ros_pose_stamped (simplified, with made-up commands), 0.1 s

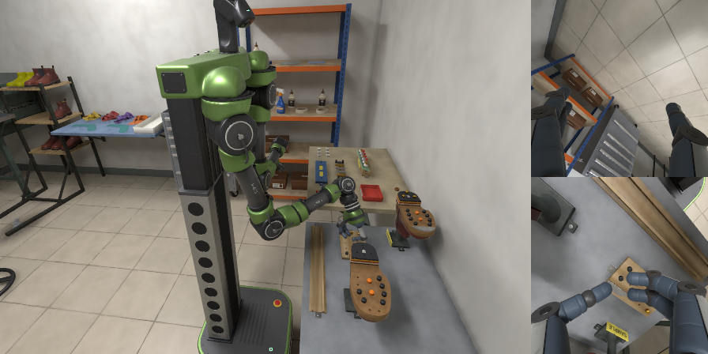R 483 0 896, -2 1 -100, -72 70 2, 17, tips 0 -18 130, 12 17 131, -12 16 131. L 83 564 885, -2 48 -88, -70 -63 -33, 126, tips 0 75 145, 12 -74 147, -12 -74 147. Base. Camera 306 -954 1703, -16 86 -48, 99 16 -3
right_pose: {position: {x: 0.4826, y: -0.0003, z: 0.8965}, orientation: {x: 0.389, y: -0.921, z: -0.010, w: 0.007}}
right_gripper: {position: 0.0173}
right_thumb: {thumb_x: 0.0000, thumb_y: -0.0177, thumb_z: 0.1296}
right_index: {index_x: 0.0115, index_y: 0.0169, index_z: 0.1308}
right_middle: {middle_x: -0.0115, middle_y: 0.0165, middle_z: 0.1309}
left_pose: {position: {x: 0.0828, y: 0.5643, z: 0.8845}, orientation: {x: -0.898, y: 0.363, z: 0.101, w: 0.226}}
left_gripper: {position: 0.1261}
left_thumb: {thumb_x: 0.0000, thumb_y: 0.0752, thumb_z: 0.1454}
left_index: {index_x: 0.0115, index_y: -0.0741, index_z: 0.1465}
left_middle: {middle_x: -0.0115, middle_y: -0.0741, middle_z: 0.1465}
base: {forward: 0.0000, left: 0.0000, turn_left: 0.000}

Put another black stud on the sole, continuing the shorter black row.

right_pose: {position: {x: 0.4827, y: 0.0278, z: 0.8373}, orientation: {x: 0.393, y: -0.920, z: -0.005, w: 0.001}}
right_gripper: {position: 0.0171}
right_thumb: {thumb_x: 0.0000, thumb_y: -0.0177, thumb_z: 0.1297}
right_index: {index_x: 0.0115, index_y: 0.0170, index_z: 0.1302}
right_middle: {middle_x: -0.0115, middle_y: 0.0163, middle_z: 0.1310}
left_pose: {position: {x: 0.0828, y: 0.5645, z: 0.8842}, orientation: {x: -0.898, y: 0.363, z: 0.100, w: 0.226}}
base: {forward: -0.0001, left: 0.0000, turn_left: 0.000}
